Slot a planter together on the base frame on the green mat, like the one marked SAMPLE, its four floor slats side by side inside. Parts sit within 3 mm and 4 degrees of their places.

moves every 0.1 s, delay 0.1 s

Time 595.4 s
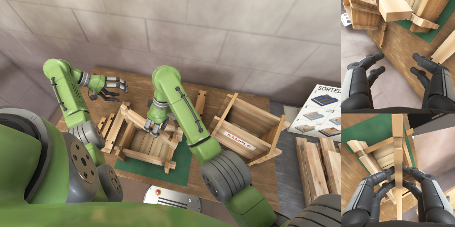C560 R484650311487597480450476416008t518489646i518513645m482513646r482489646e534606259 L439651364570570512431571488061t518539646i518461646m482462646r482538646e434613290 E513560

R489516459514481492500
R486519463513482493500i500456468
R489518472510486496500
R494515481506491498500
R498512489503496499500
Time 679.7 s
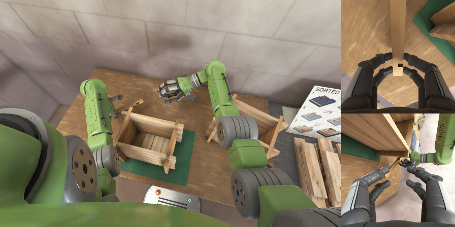C560 R490652360413546482455411491038t519473647i518527647m482527647r482473646e548609295 L420683358493598516535517408019t518517646i518482646m482483647r482518646e447619275 E513560

L516484532505527500500
L517483533505527500500
L516483533505527500500
L517484532505526499500
L518483530505527498500
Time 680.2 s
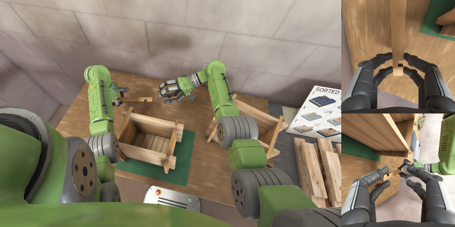C560 R490652360413546482455411491038t519473647i518527647m482527647r482473646e548609295 L427676374501597524493524403019t518517646i518482646m482483647r482518646e446617284 E513560

L523483523505527498500
L528483514505527498500
L533484506505527497500
L536483502505527497500
L537483499504527497500
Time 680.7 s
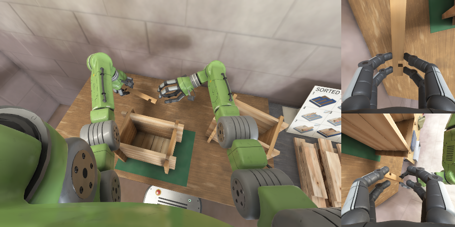C560 R490652360413546482455411491038t519473647i518527647m482527647r482473646e548609295 L442668385519594527446533423019t518517646i518482646m482483647r482518646e446614292 E513560

L538483499503527496500
L538484500503527496500
L538485500502527496500
L538485500502526495500
L536485500501525495500
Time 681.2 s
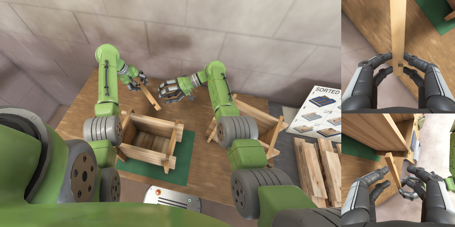C560 R490652360413545482455411491038t519473647i518527647m482527647r482473646e548609295 L460660386534592520420540454019t518517646i518482646m482483647r482518646e448611296 E513560

L529487499501521496500
L520490499501515497500
L511495498500508498500
hold
hold
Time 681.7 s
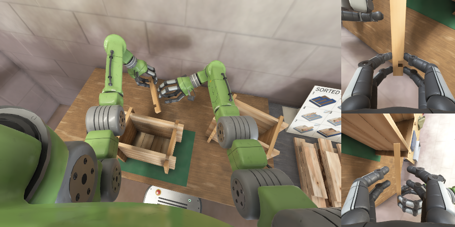C560 R490652360413545482455411491038t519473647i518527647m482527647r482473646e548609295 L473655386545589509413546483019t518517646i518482646m482483647r482518646e450606303 E513560

hold
R492504497t500504500i500496500m500496500r500504500
R483508495500499500500t500505500i500494500m500495500r500505500
R481510494t500505500
R485507495500499499500t500505500i500494500m500495500r500505500
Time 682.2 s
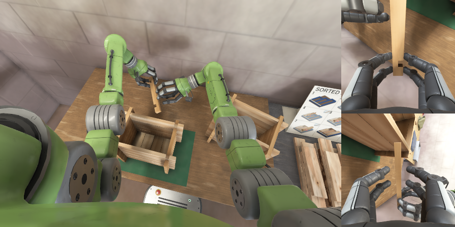C560 R486654359413545481456411491030t519477647i518524647m482523647r482477646e545610295 L473655386545589509413546483019t518517646i518482646m482483647r482518646e450606303 E513560

R492504497t500505500i500494500m500495500r500505500
Rt500505500i500494500m500495500
R501500498t500505500i500494500m500495500r500505500
Rt500505500i500494500m500495500r500505500
Rt500505500i500494500m500495500
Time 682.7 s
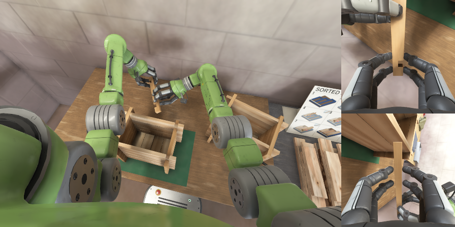C560 R483656359413546481455411491017t519484647i518516647m482518647r482482646e544610295 L473655386545589509413546483019t518517646i518482646m482483647r482518646e451607303 E513560

Rt500505500i500499500m500495500r500505500
Rt500500499m500499500r500505500
Rt500500499r500502500
Rt500514494i500478490m500481491r500517492 Lt500489496i500516494m500516494r500486495
Rt500526487i500462478m500464479r500533480 L501498499t500496499i500506499m500506499r500495499
Rt500534479i500453466m500454467r500544467 Lt500501500i500499500m500499500r500501500
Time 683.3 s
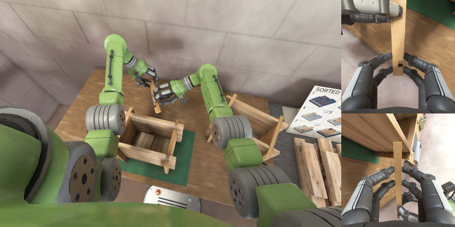C560 R483656359413546481455411491010t519488646i518513647m482514646r482488646e544610295 L473655386545589509413546483020t518517646i518482646m482483647r482518646e451606303 E513560

Rm500456468r500543468 Lt500501500i500499500m500499500r500501500
Rm500457469 L500498498t500502499i500498499m500498499r500502499
Rr500542469 L498495498t500502500i500498500m500498500r500502500
R501498497 L496490497t500506500i500495500m500494500r500505500
R502494493500502497500 L492483496500500501500t500506500i500494500m500494500r500506500
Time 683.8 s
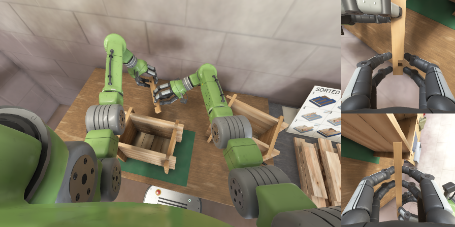C560 R483656359413546481455411491008t519489646i518513646m482512646r482488646e544610295 L473654386545589509413546482026t518520646i518479647m482479647r482521646e450606303 E513560

R503490487501504492500 L486478492500500502500t500505500i500496500
R504484475502506486500 L479477483499501505500i500498500
R506480465503508481500 L474480475499501508500
R507483457503509477500 L476485475498501508500
R508490453502510475500 L482491480498501506500
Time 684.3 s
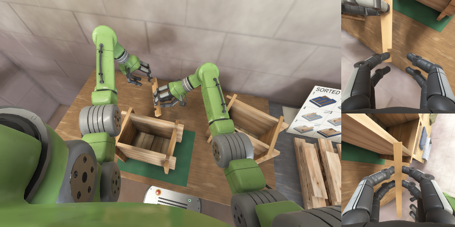C561 R484651350422562489438422493008t519489646i518513646m482512646r482488646e544615279 L464645380539592508410540483036t518526646i518474647m482474647r482526646e449602298 E513560

R508497453501510475500 L491497489
R508500454499510475500 L498500497499501502500
R508501454498509475500 L501500500
R508501453497509475500
R508501452497509475500e497492474
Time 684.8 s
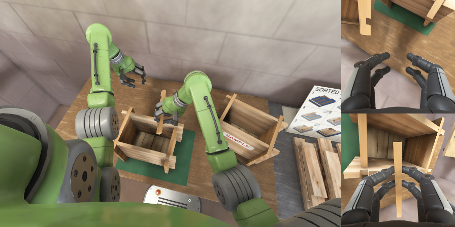C560 R490649325460592503409460508008t519489646i518513646m482512646r482488646e542615253 L459643375534594506408534483036t518526646i518474647m482474647r482526646e448601297 E513560

R508500452496510475500e497492481 Le500503501
R509501456496509477500e497494486
R509502462496507481500e498495491
R509503472497504488500
R509504481497502494500
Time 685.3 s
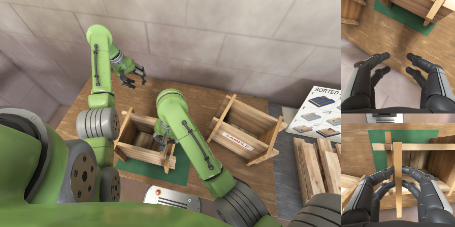C560 R495651305495600502403494523008t519489646i518513646m482512646r482489646e542614245 L459644376534594506408534483036t518526646i518474647m482474647r482526646e448602297 E513560

R508504488
R506502492
hold
hold
hold
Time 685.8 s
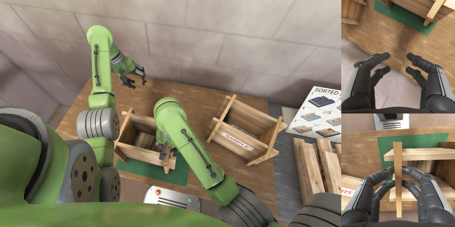C560 R498652299500600500403500525008t519489646i518513646m482512646r482489646e544613242 L459644376534594506408534483036t518526646i518474647m482474647r482526646e448602297 E513560

hold
hold
hold
Rr500541470
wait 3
R501502498
R502504498500499500500
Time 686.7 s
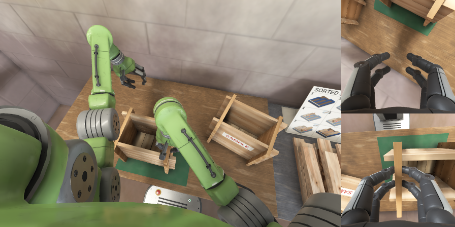C560 R498653299500600500403500525008t519489646i518513646m482512646r482488646e544613242 L459644376534594506408534483036t518526646i518474647m482474647r482526646e448602297 E513560

R502507498
R501508499
R501508499
R500507499
R500507499
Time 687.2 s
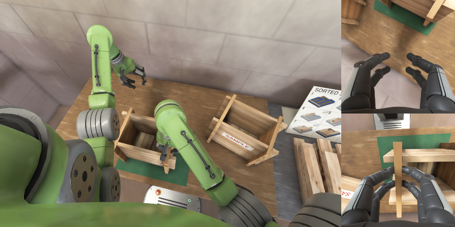C560 R498656299500600499403500524008t519489646i518513646m482512646r482488646e544616241 L459644376534594506408534483036t518526646i518474647m482474647r482526646e448602297 E513560

R501506499
R501505499
R501505498
R500505498
R500505499
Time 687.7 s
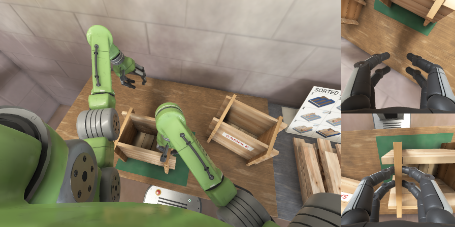C560 R498660299500600499403500524008t519489646i518513646m482513646r482489645e544618241 L459644376534594506408534483036t518526646i518474647m482474647r482526646e448602297 E513560

R500505499
R501504499
R501502498
hold
hold
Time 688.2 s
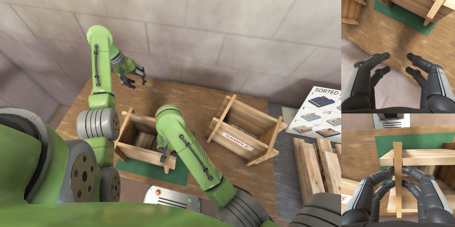C560 R498662299500600500403500524008t519489646i518513646m482512646r482489645e544619241 L459644375534594506408534483036t518526646i518474647m482474647r482526646e448602297 E513560

R500500499
Rt500533478r500541471
Rt500526485i500463477m500465479r500533480
Rt500509496i500486494m500487495r500512495
R501499499t500499500i500500501m500500501r500500501
Rt500499500i500501500m500501500r500499500
R501499499t500499500i500501500m500501500r500499500
R501496499t500499499i500502499m500502499r500499499
R501490499t500495499i500506499m500505499r500495499
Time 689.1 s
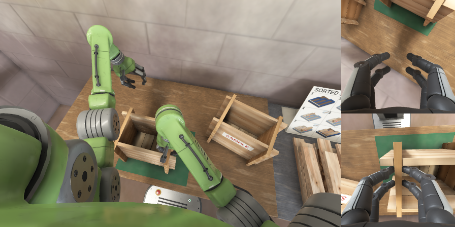C560 R498661299500600500403500524013t519486646i518515647m482515647r482486646e544619241 L459644376534594506408534483036t518526646i518474647m482474647r482526646e448602297 E513560

R502481501t500488500i500512499m500511500r500488500
R504475505t500490501i500509500m500509500r500490500
R511475517r500493501
R518480531i500501500
R526485545
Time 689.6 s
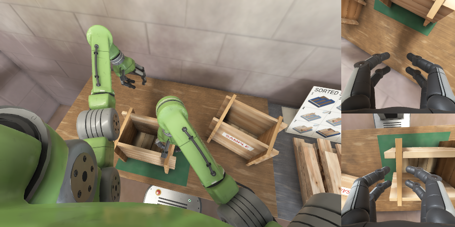C560 R500652303500600500403500524034t519475646i518525647m482525646r482476646e543613243 L459644376534594506408534483036t518526646i518474647m482474647r482526646e448602297 E513560

R530488553e492495535
R532490556501499500500e494497540 Le500500501
R533489555e497491541
R536488551e502487539
R540488546e506483535 Le500500501
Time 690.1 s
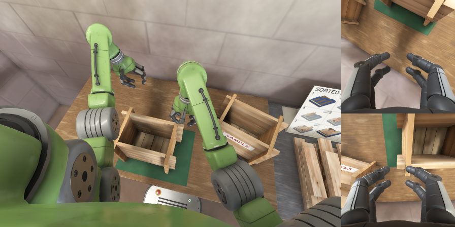C560 R517645332500600499403500523034t519475647i518525646m482525646r482475647e540606265 L459644375534594506408534483036t518526646i518474647m482474647r482526646e448602296 E513560

R547488537e511485528 Le500502501
R553486530502499500500
R556486524
R555486521501499499500
R543489516
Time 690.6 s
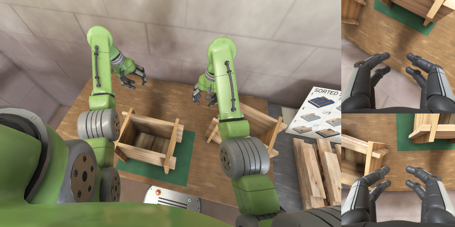C560 R539641348499600499403499522034t519475647i518525646m482525646r482475647e546601275 L459645375534594506408534483036t518526646i518474647m482474647r482526646e448603297 E513560

R528493510
R513497504
R504498500
hold
hold
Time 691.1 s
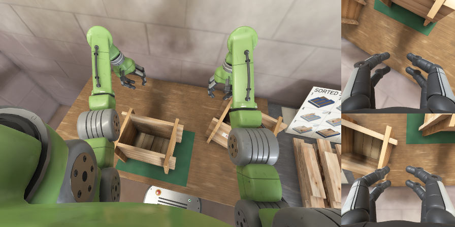C560 R552637354500600499402500522034t519475647i518525646m482525646r482475647e551599280 L459645375534594506408534483036t518526646i518474647m482474647r482526646e448603296 E513560

hold
hold
hold
hold
hold
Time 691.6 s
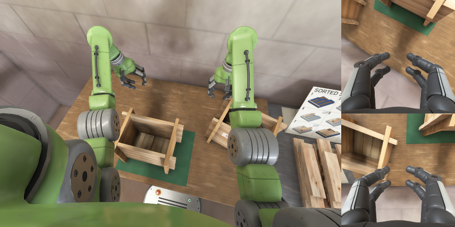C560 R552637354500600500402500522034t519475647i518525646m482525646r482475647e551599280 L459645375534594506408534483036t518526646i518474647m482474647r482526646e448603297 E513560

hold
hold
hold
hold
hold
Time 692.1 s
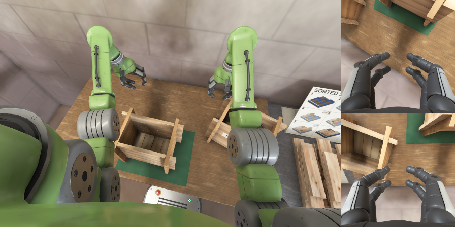C560 R552637354500600500402500522034t519475647i518525646m482525646r482475647e551599280 L459645375534594506408534483036t518526646i518474647m482474647r482526646e448603297 E513560

hold
hold
hold
hold
hold
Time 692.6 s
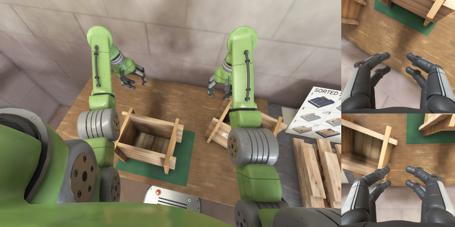C560 R552637354500600500402500522034t519475647i518525646m482525646r482475647e551599280 L459645375534594506408534483036t518526646i518474647m482474647r482526646e448603297 E513560

done
